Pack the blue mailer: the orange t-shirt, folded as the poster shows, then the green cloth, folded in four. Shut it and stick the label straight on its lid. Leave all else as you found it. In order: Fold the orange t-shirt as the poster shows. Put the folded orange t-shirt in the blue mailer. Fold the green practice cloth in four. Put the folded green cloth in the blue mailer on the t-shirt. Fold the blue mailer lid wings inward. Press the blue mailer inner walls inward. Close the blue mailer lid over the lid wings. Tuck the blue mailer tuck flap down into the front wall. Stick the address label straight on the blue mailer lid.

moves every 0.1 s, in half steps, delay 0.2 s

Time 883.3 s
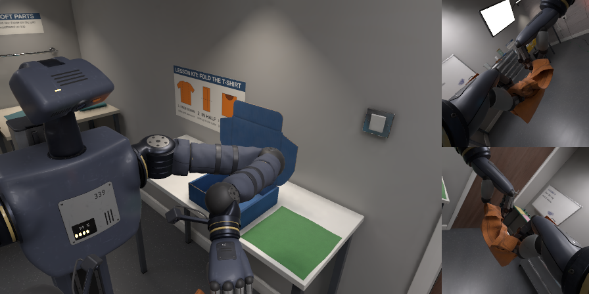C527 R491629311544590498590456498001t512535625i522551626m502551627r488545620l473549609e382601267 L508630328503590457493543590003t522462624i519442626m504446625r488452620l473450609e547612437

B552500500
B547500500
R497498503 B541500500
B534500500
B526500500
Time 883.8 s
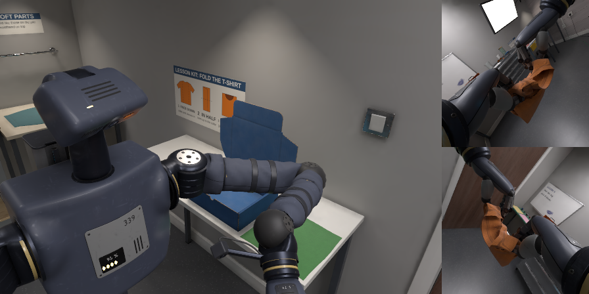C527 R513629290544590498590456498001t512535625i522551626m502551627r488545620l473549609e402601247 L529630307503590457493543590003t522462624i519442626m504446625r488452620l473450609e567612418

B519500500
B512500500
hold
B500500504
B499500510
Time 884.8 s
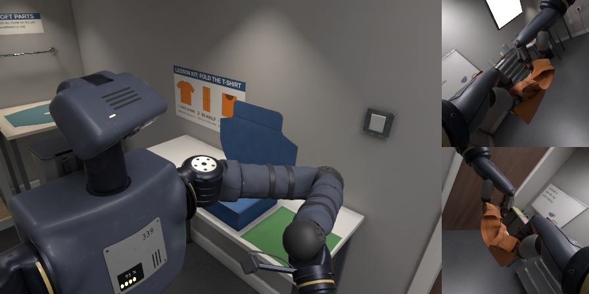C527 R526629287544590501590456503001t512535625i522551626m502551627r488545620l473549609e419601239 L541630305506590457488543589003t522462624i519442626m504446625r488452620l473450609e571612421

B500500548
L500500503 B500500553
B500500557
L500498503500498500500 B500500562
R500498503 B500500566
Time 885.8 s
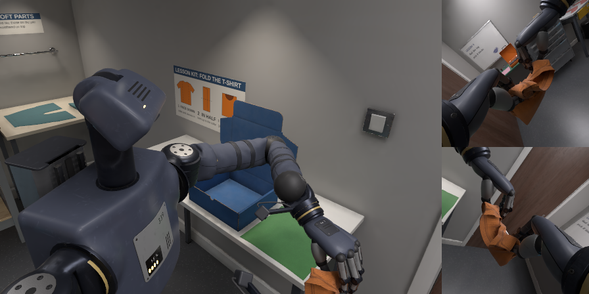C527 R556629334539590520580456542001t513535625i522551626m502551627r488545620l473549609e483601244 L562630357524590464450543575004t521462624i519442626m503446625r488452620l473450609e536612475

R499500501500498500500 B500500582
B500500583
R500500500500500500500 B500500583
B500500582
B500500582
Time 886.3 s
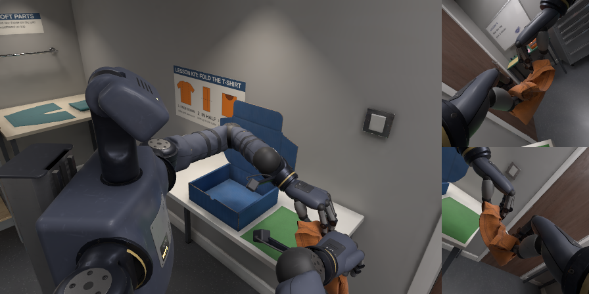C527 R564629372531590531562456565001t514535625i522551626m502551627r488544620l473549609e522601264 L562630396534590474429543555004t520463624i521442627m503446625r488452620l473451609e500612500

B500500581
R499498499 B500500579
B500500576
B500500573
Lm502511495 B500500570
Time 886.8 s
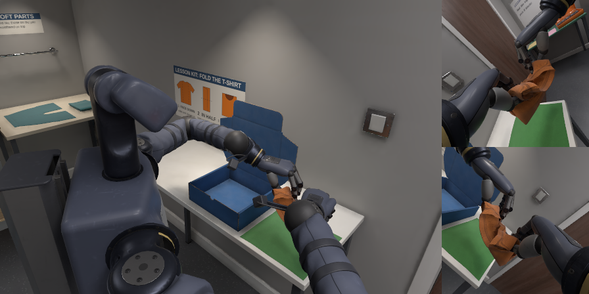C527 R559629411520590539539456581001t515535625i522551626m502551627r488544620l473549609e552601295 L550630433540590485415543531004t520463624i521442627m503446625r488452620l473451609e459612513

B500500566
B500500562
B500500557
R500500497 B500500552
L500500497 B500500547
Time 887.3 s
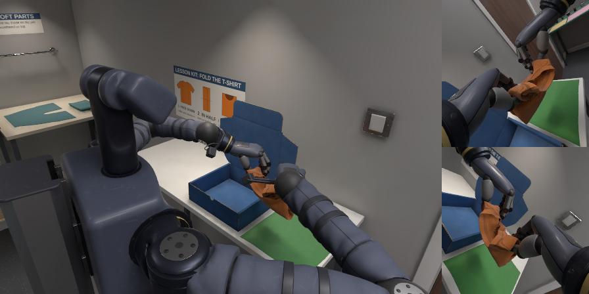C527 R546629440509590543517456588001t515535625i522551626m502551627r488544620l473549609e569601325 L532630459543590496410543508004t519463624i521442627m504445626r488452620l473451609e425612513

Lt501464482 B500500542
B500500535
B500500529
B500500523
L501498499 B500500516
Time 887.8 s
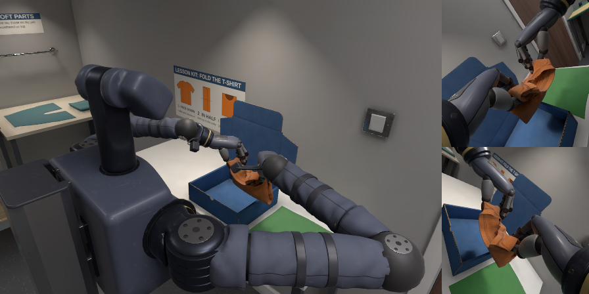C527 R534629456502590544503456590001t515535625i522551626m502551627r488544620l473549609e575601345 L517630473543590503410543493004t519463625i521442627m504445626r488452620l473451609e404612509

R503500497 B500500509
L501500499
L501500499
hold
hold
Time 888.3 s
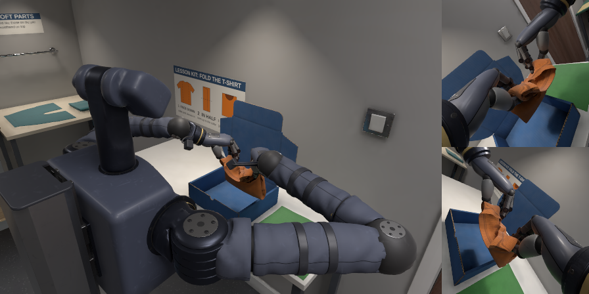C527 R531629460500590544499456590001t515535625i522551626m502551627r488544620l473549609e576601349 L513630476543590505410543489004t519463625i521442627m504445626r488452620l473451609e400612508

hold
hold
R499500501 L499500501
R497500511 L497500511
R493500522500502500500 L493500522
R490500531500504500500 L491500532
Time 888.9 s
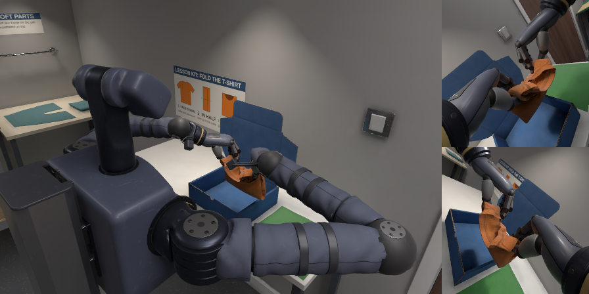C527 R531629461500590544499456590001t515535625i522551626m502551627r488544620l473549609e576601350 L513630477543590505410543489004t519463625i521442627m504445626r488452620l473451609e399612508

R488500535500504500500 L491500535
R488502538501504499500 L492500539500500497500
R492502539501504499500 L492502542
R492502542501504501500 L494504544
R494504544501506501500 L496502544
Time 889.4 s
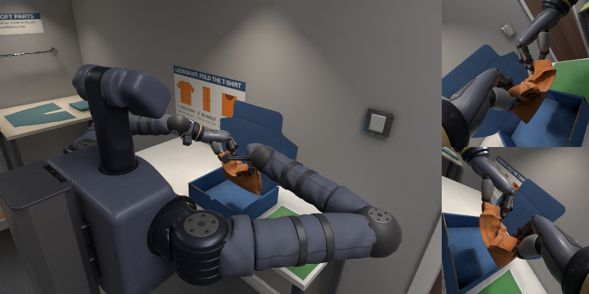C527 R528630471502590544502456590001t515535625i522551626m502551627r488544620l473549609e575603362 L511630487544590505411544490004t519463625i521442627m504445626r488452620l473451609e392612507

R496504544501506499500 L498504545500498497500
R499504541501504499500 L501504545
R502506538503506500500e493502534 L505506541
R509510537503506500500 L509506537
R515516538501506499500 L515514538500498497500
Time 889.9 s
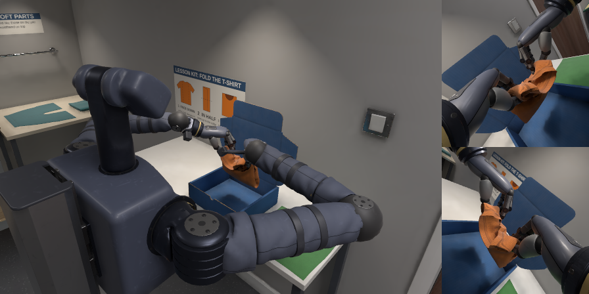C527 R528631483503589545507455589001t515535625i522551626m502551627r488544620l473549609e573604374 L511631499545589505411545489004t519463625i521442627m504445626r488452620l473451609e389611506

R515524538500506500500 L516522539500496497500
R517532536503506500500 L516530539501496499500
R517536533503506500500 L517536533501496499500
R516536523501506499500 L514536525
R512534516501506499500 L513536518500496500500e508512500
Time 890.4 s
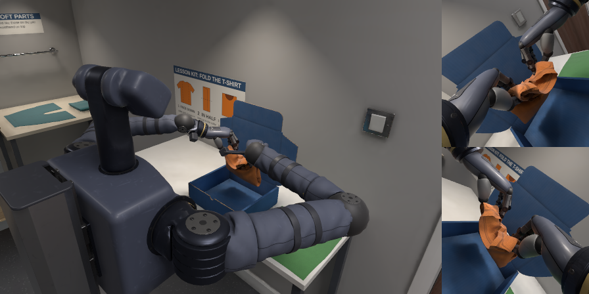C527 R532638493506589546512454588001t515535625i522551626m502551627r488544620l473549609e571609381 L515638509546589507412546487004t519463625i521442627m504445626r488452620l473451609e392615507

R509534510 L511534512e508510500
R508534506 L507534507
R506534503500502500500 L505534506501498499500
R503532503e497514503 L504532504
R503528503 L501528501
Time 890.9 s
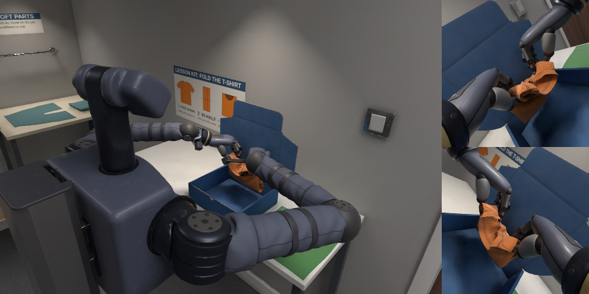C527 R535648496508588546515453587001t515535625i522551626m502551627r488544620l473549609e569616382 L518648513546588508413547485004t519463625i521442627m504445626r488452620l473451609e395618507

R501522501 L501524501
R500512500 L500514500
R500504500
hold
hold
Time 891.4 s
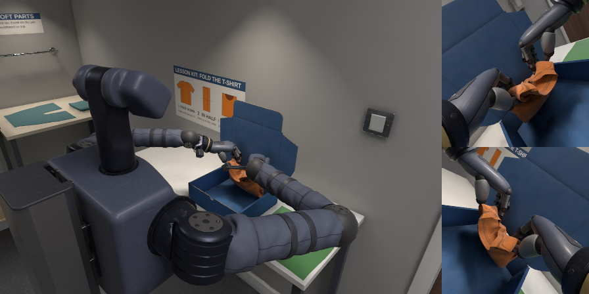C527 R535653497508588546515453587001t515535625i522551626m502551627r488544620l473549609e569619383 L518653513546588508413547485004t519463625i521442627m504445626r488452620l473451609e395621506

hold
hold
hold
R499498499
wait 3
L500500500
R500502500 L499502499
R497508497503500500500 L497508497499498499500
R495512494 L494512497500498497500
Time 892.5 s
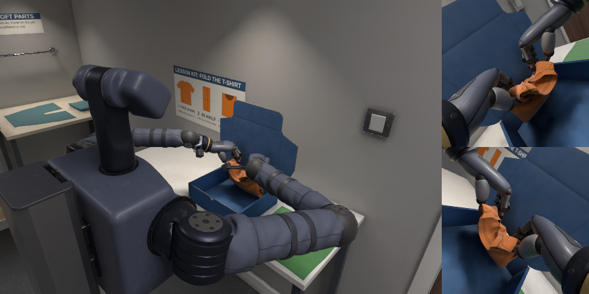C527 R535653496508588546515453587001t515535625i522551626m502551627r488544620l473549609e569619383 L518653513546588508413547485004t519463625i521442627m504445626r488452620l473451609e395621506

R495514494503502500500 L493514495500500497500i498525489
R493514493504502499500 L492514494502500496500
R492516491504500499500 L492518491502500496500
R491518490 L491516490500500497500
R489516488503500500500 L488516489500500497500
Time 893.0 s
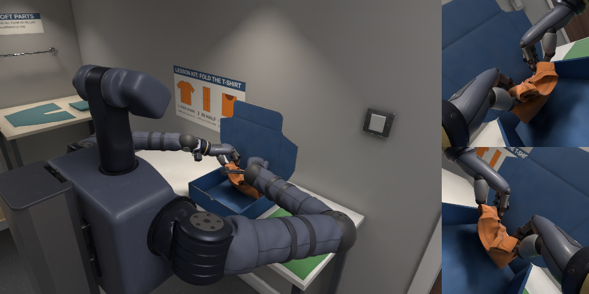C527 R534657495509587549515450585001t515535625i522551626m502551627r488544620l473549609e568624381 L517657512549587509415550485004t519463625i521442627m504445626r488452620l473451609e392625505

R488518487504500499500 L486518488500500497500
R487518485 L487518485500500497500
R487518485501500499500 L487518485500500497500
R487518485 L485518487
R485520487 L485520487
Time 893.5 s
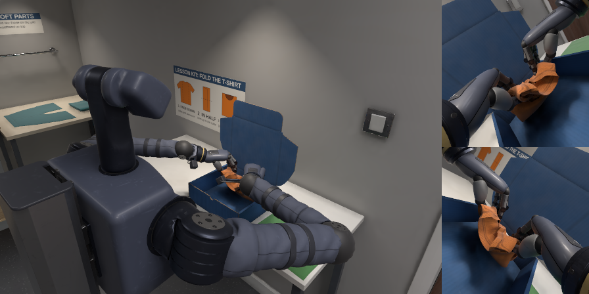C527 R530661492509585551515448584001t515535625i522551626m502551627r488544620l473549609e567630379 L513662508551586509416552485004t519463625i521442627m504445626r488452620l473451609e388629502

R486520488499502501500e497510497 L488522487500498503500
R488522487496502501500e497506500 L488520487
R488522487e497506500 L488520487498498504500
R488522489496500501500e496508501 L489522488500498506500
R489520491493502501500 L491522490500498506500
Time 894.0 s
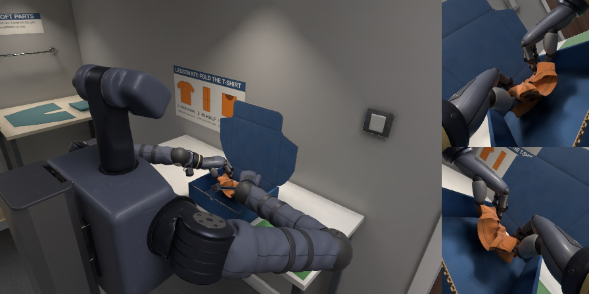C527 R527667488509586550516449585001t515535625i522551626m502551627r488544620l473549609e566633378 L510667505550586509415551484004t519463625i521442627m504445626r488452620l473451609e385633500

R491520490493502501500 L491520490498500507500
R489520491493502501500 L492520491498500507500
R490520492491502502500 L493518493498498507500
R493520493491500502500 L493520490498498510500
R495518494491500502500 L495518491498498510500
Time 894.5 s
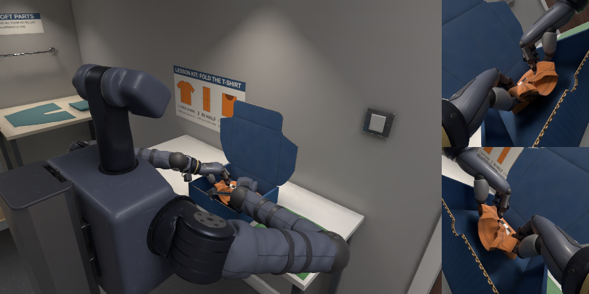C527 R524673485509589544518455587001t515535625i522551626m502551627r488544620l473549609e565635379 L507673502545589509413545483004t519463625i521442627m504445626r488452620l473451609e385634499

R495516494493502501500 L495516494498498507500
R496514496494502500500 L496514496498500507500
R494512497494500500500 L496514496498500507500
R497510497496500501500 L497512497
hold
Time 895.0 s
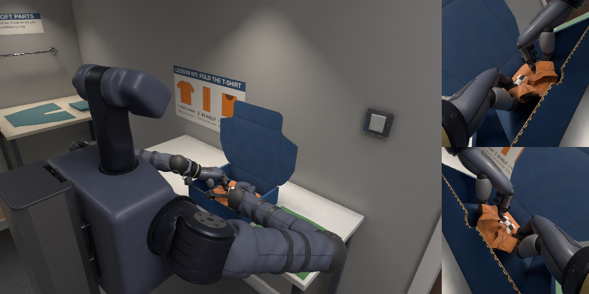C527 R522678484508592538519461590001t515535625i522551626m502551627r488544620l473549609e564635380 L505677500538592508410539481005t519463625i521442627m504445626r488452620l473451609e386634500

L499506501
hold
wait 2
R503502503 L500504503
R504500504 L503502506
R507500505 L505502506
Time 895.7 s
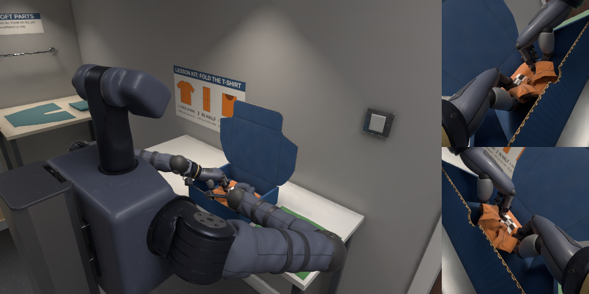C527 R522678483508592537519462590001t515535625i522551626m502551627r488544620l473549609e564635380 L505678500537592508410538481005t519463625i521442627m504445626r488452620l473451609e386634500

R508500506 L505504506t501464482i498524490
R506500503496500501500t503531487i497484493m503492495r500503501l499502500 L503504506500500506500t500472487i498518492m501509495r500499500l500498500
R503500500491500502500t501516495i499497498m502499497r499508501l499506500 L498502504500500508500t498488496i499508497m500502498r500494501l498493501
R501502499491498502500t500501499i499507500m501508499r499513502l499511500 L496504504498500510500t497501499i501499498m500496499r500489501l499489501
R500502497493498501500t498504499i496505500m501502498r499509501l500506500e505482506 L494504503497502508500t496501499m500497499l500492500
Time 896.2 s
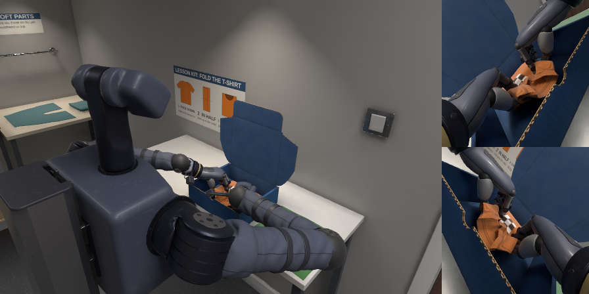C527 R523678484507594534519465592002t516535625i526551626m503553627r488547620l472551609e565634381 L506678501534594507408535481006t518464625i519442627m504444626r488450620l472449609e387633501

R500500494492498500500t499496499i496509498m501508498r500513501l500507500 L496502501498502510500t496504499i501496498m501494499r500490501l501491500e505482509
R499500496490498501500t499498499i497505498m501504499r500505500l501504500 L496500501500502508500t496502499i500498499r500495501l501495499
R499500496491498502500t499493499i497510498m500509499r500508500l501507500 L497500500500502508500t497505499i500495499m500493499r500495500l501493499
R499500496491498502500t500495500i500505500r500504500l500506500 L497500500497500508500t498506499i500495500m500493500r500496500l500494499
R500498497491498502500t500494500i501505501m500509500r500506500l500507500 L496500498497500508500t500506500i500494500m500493500r500495500l500494500
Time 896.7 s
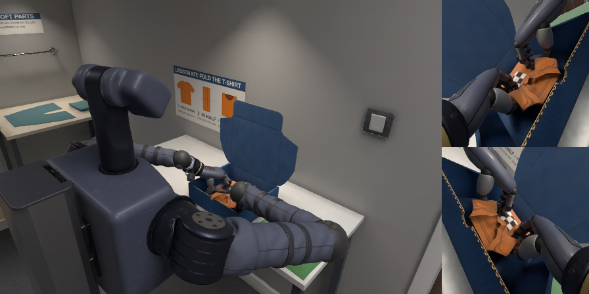C527 R523678482505596527518473595015t515533624i520563624m504563625r487561621l473562609e566629383 L504678501527596505405527482018t514470624i521437625m504436625r488437622l473436609e389630502

R500498497493498501500t501494500i502504501r500506500l500508500 L494500500500502508500t501505500i500493500m500493500r500494500l500494500
R499498496493498501500m500502501 L497498500500502508500t502502501i499494500m500494500
R499500496491500502500t500495501i500504501m500502501r500505500l500506500 L497498500498502507500t501503500i499493500m500493500r500495500l500495500
R502500496491500502500t500496500i500503500 L496500498497502508500m500498500
R502498496492498500500t500495500i500504500m500503500r500505500l500504500 L496500498500502508500t500505500i500494500m500499501r500495500l500495500
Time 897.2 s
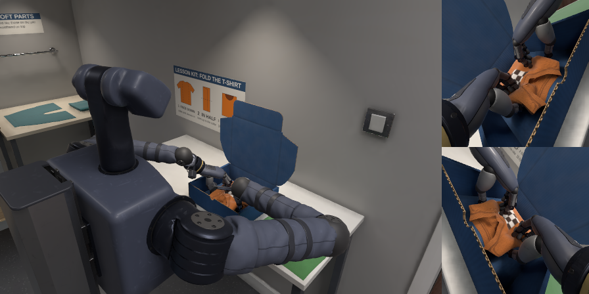C527 R522678481503598519517480597031t515524624i521570625m504571625r487570621l473572609e566626384 L503678501519598503403520483035t515476624i521427625m504426625r488430622l473428609e391627503

R499498496492498500500m500504500l500503500 L496498498500502508500l500497500
R499500496491498502500t500497500i500504500r500504500l500503500 L496498498498502510500t501505501i500495501m500498501r500495500l500496500
R500498494491498502500t500496500i500504500m500503500r500503500l500504500 L496498501498502510500l500497500
R500498494491498502500t500496500i500504500m500503500r500504500l500504500 L496498501498502507500t500505500m500496500r500496500l500495500
R499498496493498501500t500495500i500504500m500504500r500504500l500504500 L497498500498502507500m500496500
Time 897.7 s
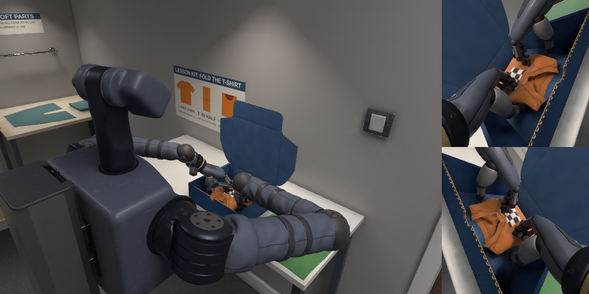C527 R522678480502599511515489598042t515519624i521575625m504576625r487576621l472578610e566623385 L501678501511599502402511485047t515483625i521419625m504423626r488423622l472422609e393625505

R500498497492498500500i500503500m500504500r500504500l500503500 L497498500500500508500t500504500i500499500m499495500r500496500l500496500
R500498497490498501500t500496500i500504500m500505500r500504500l500504500 L494498500500500508500t500503500i501498500m499495499r500496500l500497500
R499498496491500502500t500497500m500503500r500503500 L494500500498502510500t500504500i501497500m500494499r500495500l500496500
R499498496493500501500t500495500i500504500m500504500r500504500l500504500 L496498501500502508500t500504499i501496499m500495499
R500496494493498501500i500503500 L497496500500502508500t500505500i500496500m500495500r500496500l500496500
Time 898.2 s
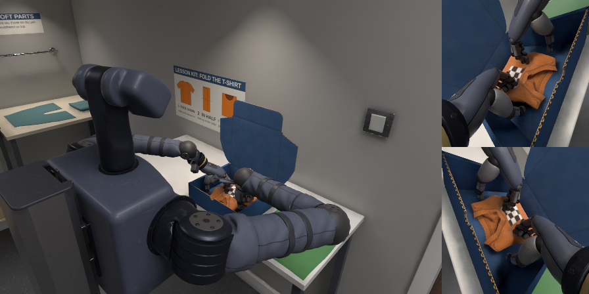C527 R522677478500600503514497599054t515513624i521581625m504582625r487582621l472584610e566621387 L500678501503600500401503486057t515488625i521416626m504416625r488418622l472415609e395624505

R500496494490498501500t500495500i500505500m500504500r500505500l501502500 L496498498500502508500t500504500i500496500m500495500r500496500l501499500
R500496497490498501500i500503500l500503500 L496498498498502510500t500504500i500496500m500495500r500496500l500496500
R500498497493498501500t500495500i500505500m500504500r500505500l500505499 L496496501497502508500t500504500i500496499m500495500r500496500l500496499
R502498496493498501500m500503500 L497496500498502507500
R500496497 L499496499i499498500
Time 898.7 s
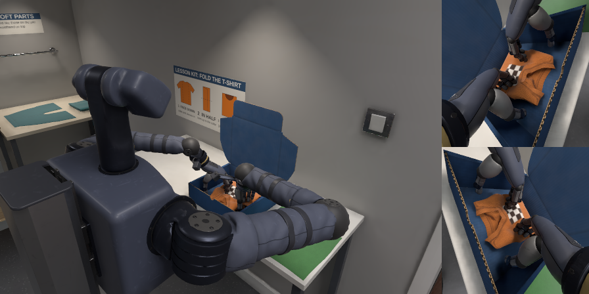C527 R522677477499600495512505599065t515507624i521587625m504587625r487588622l472590609e566618388 L498677501495600499401495488070t515494624i521410625m504409625r488412622l472410609e397623506

R499494499m500501500 L499496499i499500500m500500501
R500488497 L497488500i500501501m500501501l500501500
R502480496503500500500 L496480501502500496500i500503500m500503500
R499470493510500499500 L494470500502500490500i500503501m500503500
R498462489513502499500e512482481 L490462498502500487500i500502500l501501501
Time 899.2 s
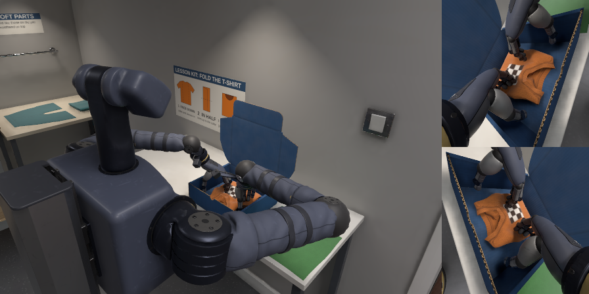C527 R522674476499600494512506599070t515504624i521589625m504589625r487590622l472591608e566617388 L498674500495600499401495488073t515496624i521409625m504408625r488410622l472409608e396621506

R495454486514500498500 L487454495501500486500
R494452484517500498500 L483452494501498483500m500501500
R494452484517500498500 L483452494502500482500l500499500e458478492
R495458486517500498500 L483458494502500485500
R495468488514500498500 L487468495502500487500
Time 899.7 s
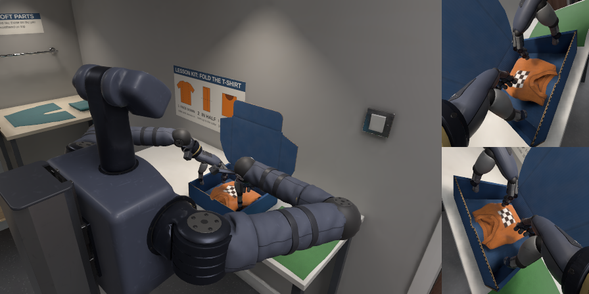C527 R521662473501600509512491599070t515504624i521589625m504589625r487590622l472591608e570613381 L495662499510600501401510488071t515496624i521411625m504411625r488410622l473410609e386617505

R496480490510500499500 L492480497502500490500
R499490496 L496490498500500494500
hold
hold
hold
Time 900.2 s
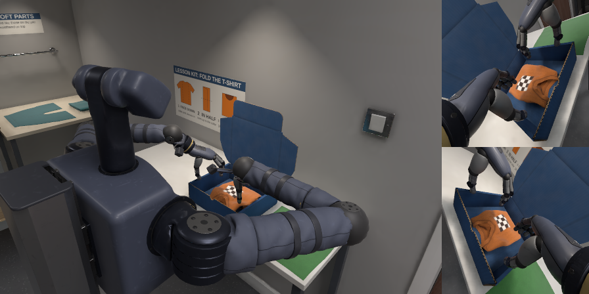C527 R521656471502598517512483598070t515504624i521589625m504589625r487590622l472591608e571613378 L493656499517598502402517488071t515496624i521411625m504411625r488410622l473409609e381616503

hold
R497502503t500502500i500499500r500498500l500498500 L504502499i500501500r500502500l500501500
R495504507t501508500i500496500m500498500r500496500l500496501 L509504498499500501500t501493500i500504500m500502500r500505500l500503500
R498506510497500500500t500504500m500497500 L510506496t500496500m500503500r500503500
R497506511t500507500i500496500r500495500l500496500 L510506496500500503500t501493500i500504500r500505500l499503499
R495506513497498500500t501517499i500490500m500494500r500496500l500496500 L512508495t501483499i500510500m500506500r500504500l499501499
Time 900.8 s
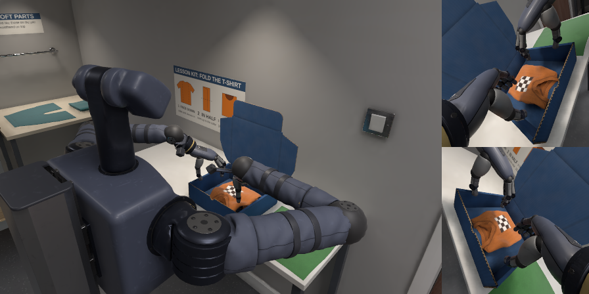C527 R520657472502599516512484598063t515509624i521586625m504588625r487586622l472588609e571613380 L494657498517599502402517488064t515492624i521414625m504412625r488414622l474415610e383616504

R494510511t500505500i500495500r500495500l500496500 L513508494500502503500t500495500i500506500r500505500
R497512511497500500500t500502500i500495500m500495500r500495500l500495500 L512512495t499497500i500505500m500505500r500505500l499502499
R495514513t499500500i500495500m500495500r500495500l500495500 L512514495500500503500t499499500i500505500m500505500r500505500l500504500
R495514513497500500500m500495500r500495500l500496500 L512514495500500503500m500505500r500505500l500505500
R497516511t500503500i500495500m500491500r500495500l500495500 L512516495500500503500i500505500m500509500r500505500l500505500
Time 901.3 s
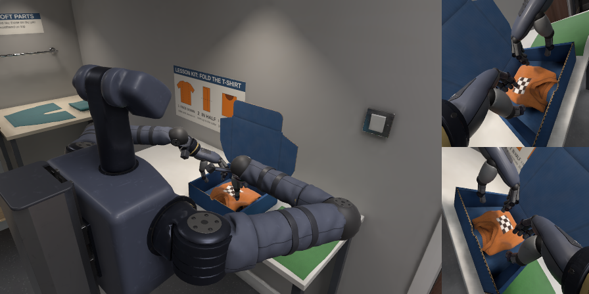C527 R518660476502599514511486598047t515517624i521578625m504581625r487579622l472580609e569614384 L498660497514599501402514488048t515484624i521422625m504419625r488421622l472419609e388618505

R495516510497498500500t500503500i500495500m500495500r500495500l500495500 L512518495500500503500t500497500i500505500m500505500r500505500l500505500
R495518510496498501500t500507500i500495500m500492500r500492500l500492500e494498514 L510518496500502503500t500493500i500505500m500508500r500509500l500508500
R497520508t500508500i500495500r500495500l500495500 L509518498500502503500t500491500i500505500r500505500l500505500
R498518507497500500500i500495500m500491500r500492500l500492500 L507520496500500503500t500494500i500508500m500509500r500508500l500508500
R497520506t500505500i500495500m500495500 L506520497500500503500t500495500i500505500m500505500l500505500
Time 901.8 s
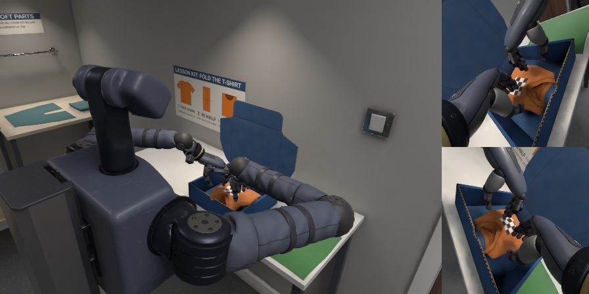C527 R517665479501599511511489599030t515525624i521570625m504570625r487570622l472572609e567615387 L500665496511599501401511489031t515476624i521431625m504430625r488431622l472428609e392620506

R500522506497500500500i500495500m500495500r500495500l500495500 L504520499500500503500i500505500m500505500r500505500l500505500
R500522503t500503500i500495500m500495500r500495500l501496500 L503522500500500503500t500497500i500504500m500505500r500505500l500505500
R501520501t500503500i500495500r500496500l501496500 L503522500t500496500i500504500
R501520501t500504500 L503522500t500496500
R500522500t500504500m500498500r500498500 L501522499t500497499i500502499r500505500l500505500
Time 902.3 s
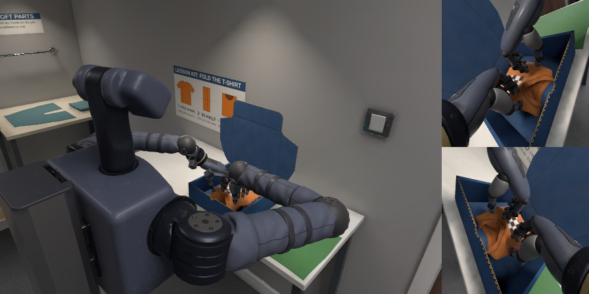C527 R517671480501600509510491599017t515530624i521562626m504561626r487562622l473564609e566618389 L502671495508600501401508489017t515470624i521439625m504439626r488438622l472436609e394623506

R499522501t500506499i500496499m500497499r500494500l500496500 L500520500t501490497i500506498m500504499r500507500l500507500
R499520501t500502500i500499500m500499500r500499500l500499500 L500520500t502484494i500509497m500506498
R500518500t500502499i500498499m500499499r500494500l500494500 L500518500t502483494i500510497m500506498
R500516500t501506498i500497499m500498499 L500514500t501489496i500506498
R500510500i500496499 L500510500t500495498i500504499r500501500l500501500
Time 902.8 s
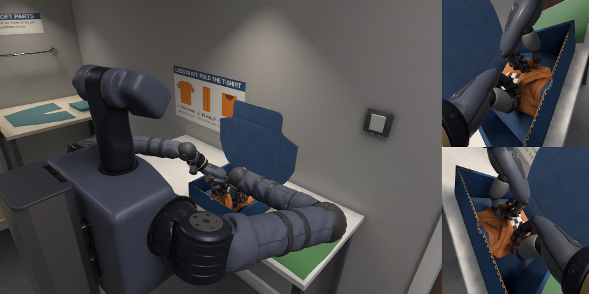C527 R517677480501600509510491599008t515535624i521559625m504559625r487558622l473560609e565622389 L502677496509600501401509489000t516456620i521446623m504444624r488446622l472443609e394625505

R500506500 L500508500t500496499
R500504497499500501500t500500501i500501500m500501500r500501500l500501500 L499504499t500500501i499502500m500499501r500499500l500499500
Rt499493502i500505501m500504501r500507500l500506500 L496502498t500508503i500495501m500494501r499493500l500494500
R500500497t499490502i500508501m500506501r500508500 L494502500500498503500t499513504i500491502m500491502r500492500l500492500
R499500496500502500500m500505501r500508500l500509500 Lm500493501r500492500l500493500
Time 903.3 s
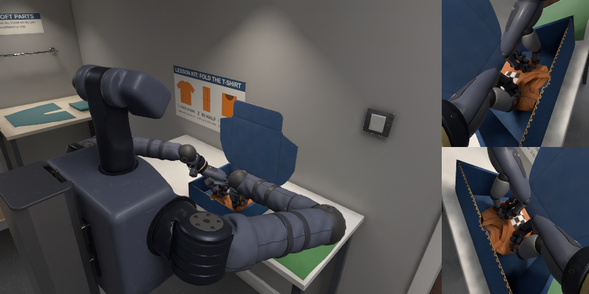C527 R517678480501600508510492599004t516539623i521557624m504558624r487556622l473558609e565623388 L501678495509600501401509489000t516457622i521445624m504444624r488445621l472442609e394626505

R500500494t500493501i500506501m500505501r500507500l500507500 L497502500t499510501i500490501m500492501r500490500l501493500
R500500494497502500500l500506500 L497502500t500505500m500494501r500494500l501496500
Rt500495500i500504500m500504500r500505500l500505500 L496500498499498501500t500505500i500491500m500491501r500494500l500495500
R499500499t500497500r500503500l500503500 L496500498t500504500i500493500
R499500496499502501500t500496500i500504500m500505500r500504500l500504500 L497502500500498503500t500505500i500492500m500492500r500497500l500496500
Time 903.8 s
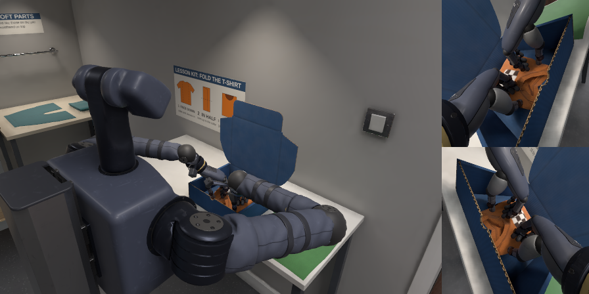C527 R517678478501600507512493599022t515528625i521565626m504565626r487566622l473568609e565623388 L500678495507600501401507488023t515471624i521433625m504433625r488433621l473433609e394626505

R500500494 L497502500t500505500i500493500m500493500r500497500l500495500
R500500494t500496500i500504500m500504500r500504500l500504500 L497500500i500494500m500493500r500497500
R500500497497502500500i500503500 L496500501501498501500t500505500i500494500m500493500r500496500l500495500
R500500497t500496500i500504500m500504500r500504500l500504500 L496502498i500496500l500497500
R500500497 L496502498499498501500i500498500m500497501
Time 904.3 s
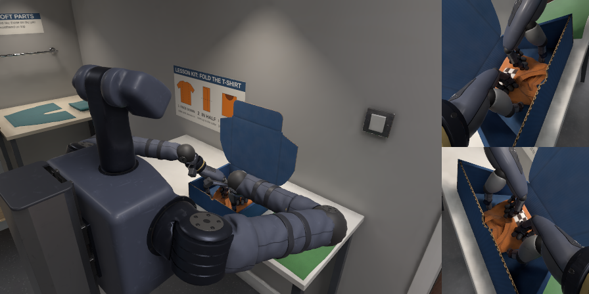C527 R517678477501600506513494599032t515523624i521570625m504571625r487572622l473573609e565623388 L499678495506600501401506486039t515477624i521424625m504424625r488428621l472426609e393625505

R500498497m500502500 L497498500i500501500m500499501
R501494499 L499494501m500500501
R501486499e504486499 L500486503i500502500m500501500
R503476497e504476502 L498476504i500503500m500502500
R506464497e506476497 L498464504i500503500m500503500
